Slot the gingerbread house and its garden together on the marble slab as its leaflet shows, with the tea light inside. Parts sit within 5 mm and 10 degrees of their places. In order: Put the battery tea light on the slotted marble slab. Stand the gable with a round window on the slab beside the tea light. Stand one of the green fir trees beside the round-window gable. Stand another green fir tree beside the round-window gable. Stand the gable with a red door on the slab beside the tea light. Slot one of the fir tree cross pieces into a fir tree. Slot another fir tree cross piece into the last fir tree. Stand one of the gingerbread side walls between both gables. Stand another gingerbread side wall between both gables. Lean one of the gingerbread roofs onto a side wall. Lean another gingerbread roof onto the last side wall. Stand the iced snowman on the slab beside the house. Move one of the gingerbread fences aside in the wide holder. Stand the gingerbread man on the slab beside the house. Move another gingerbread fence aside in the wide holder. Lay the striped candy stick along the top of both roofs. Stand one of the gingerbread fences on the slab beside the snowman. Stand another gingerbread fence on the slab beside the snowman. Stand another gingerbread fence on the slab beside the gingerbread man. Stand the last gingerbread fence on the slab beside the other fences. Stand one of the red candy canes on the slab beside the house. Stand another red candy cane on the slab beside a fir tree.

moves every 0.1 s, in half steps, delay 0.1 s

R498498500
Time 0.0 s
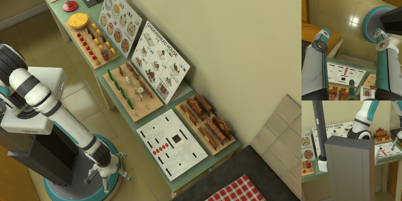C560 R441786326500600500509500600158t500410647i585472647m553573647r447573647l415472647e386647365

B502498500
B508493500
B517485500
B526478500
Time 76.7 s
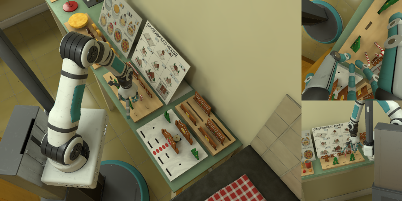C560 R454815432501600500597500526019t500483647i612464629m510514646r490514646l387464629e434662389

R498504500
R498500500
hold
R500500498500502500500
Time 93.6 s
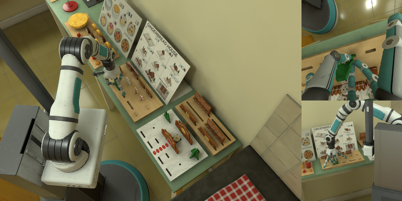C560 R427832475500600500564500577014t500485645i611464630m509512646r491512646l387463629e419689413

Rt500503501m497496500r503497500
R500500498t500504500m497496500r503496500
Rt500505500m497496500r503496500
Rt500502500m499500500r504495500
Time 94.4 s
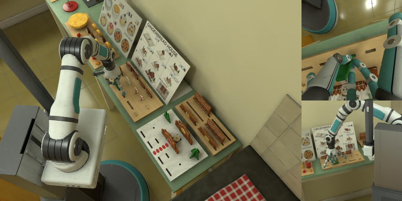C560 R427832475500600500564500577005t500489647i612464630m507508647r494507650l389464631e419689413

R500496496i494502505l507502506
R500490496i494502505l506502505
R500478498i494502505l506502505
R502460496i494502504m493492494
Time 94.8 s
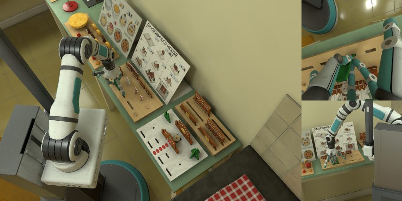C560 R427831475500600500564500577004t500490647i604466636m506508648r494507647l396466637e419688412

R507442493500504500500i494502504r505494496
R522424483500512500500i493502504l502501501
R540414469500522500500i493502504r505495496
R564412452500534500500i493502504l501500501
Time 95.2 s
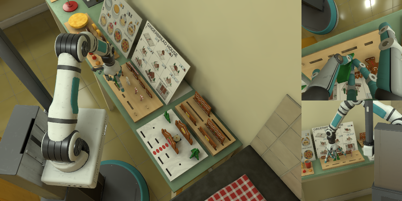C560 R430818473500600500568500573004t500490647i597469641m506507647r493507647l400468640e419679408

R582418440498544502500t500510494i494502503m492491493r506494495l504501502
R591436433498550502500t500511493m491490492r507493495
R595458429500554500500t500512493i497501501m491489492l503501502
R596480427500554498500l504501502
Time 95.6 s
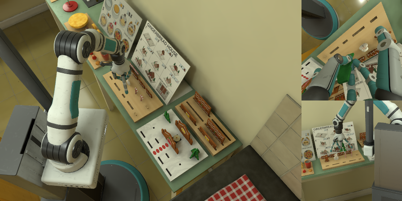C560 R448803460499600500588501547004t500490646i590471645m506507647r493507647l404469642e426665396

R596496427498552500500
R595504429498552500500m490489491l502501501
R595504429498552498500l502501501
R595502429500552498500
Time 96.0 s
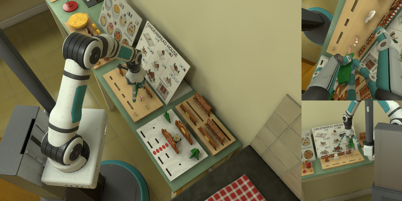C560 R469802445499600500600501509003t500491646i589471645m506508647r493508648l407470644e436661388

R594502427500552498500
R594504427498552500500
R593504429498552500500
R591502431500552498500t499509495m493493494r508494495l502501501
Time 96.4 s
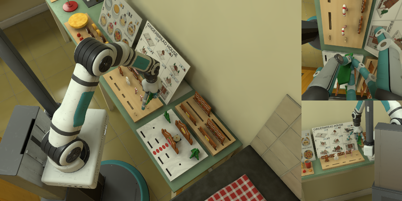C560 R489803430499600500596501471002t500491646i589471645m504506646r492508648l408470644e447661381

R587502432500550498500t499510494m492492493r508493494
R571506444498540498500t499511494r509492494
R552510458498530498500t499511494m491491493
R527512477500518498500t499510494l501500500
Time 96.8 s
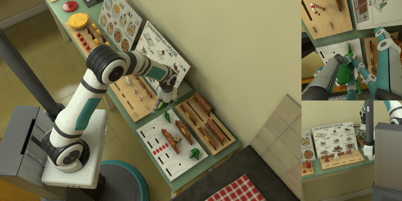C560 R507805417500600500581500441002t500492646i589471645m504506646r492508648l410471645e456663375

R511510489t499510493
R502506496t499510493m491491492
R498502498t499510493
R498500498t499510494
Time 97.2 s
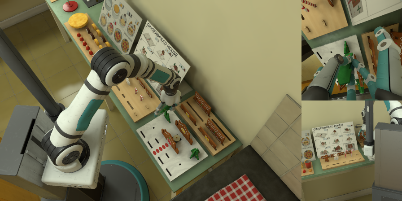C560 R510807415500600500577500437002t500492645i589471645m504506646r492508648l411471645e459665374

Rt498510494
R498498498500502500500t498510494
Rt498510494
R498498498500500500500t498510494
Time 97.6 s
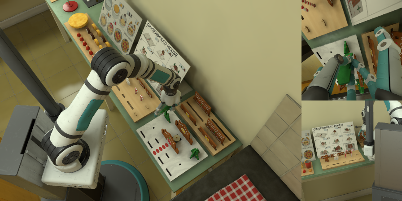C560 R510807415500600500577500436002t500492645i589471645m504506646r492508648l411471645e460665374

Rt498510494
Rt498510494
Rt498510494r510492493
Rt498510494
Rt498510494
R496496500t498510494
R494496499t498510494
Rt498510494
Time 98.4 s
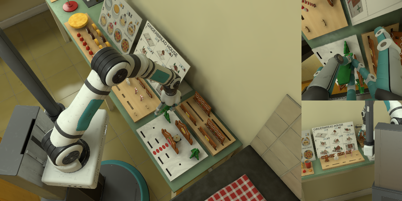C560 R510807415500600500577500436001t500492645i589471645m504506646r492508648l411471645e459665374

Rt498510494m492492493
Rt498510494
Rt498510494
Rt498510494
R498498498498498498500t498510494m491492493
R496500500497498496500t498510494
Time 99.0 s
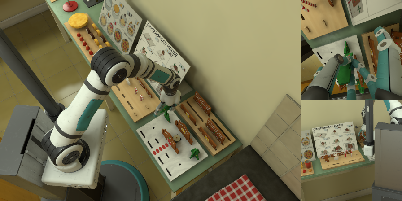C560 R509807415500600500577500436002t500492645i589471645m504506646r492508648l411471645e459665374

R496500500497496494500t498510494
R498498500497494492500t498510494
R498498500495494491500t498510494m491492492
R496498500495496493500t498510494
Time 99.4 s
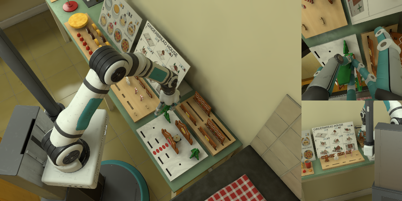C560 R510807416505600497579494439002t500492645i589471645m504506646r492508648l411471645e458665375

R496500500495496493500t498510494
R496498500495494491500t498510494
R496500500497494492500t498510494
R498498500497496492500t498510494
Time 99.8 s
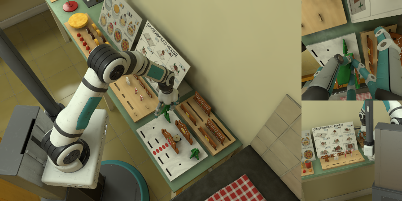C560 R509808416511599494581488442002t500492645i589471645m503506646r492508648l411471645e457665377

R498498500495496491500t498510494
R496498500495494491500t498510494
R496500500497494492500t498510494
R498500498497496494500t498510494
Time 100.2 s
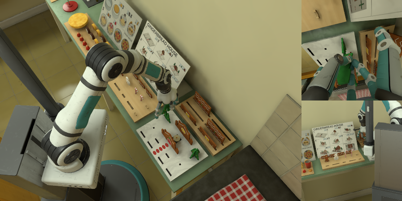C560 R509808416517598491582481446002t500492645i589471645m503506646r492508648l411471645e455665378

R498498498497498494500t498510494r510491493
R496498500499498496500t498510494
R496498500t498510494
Rt498510494
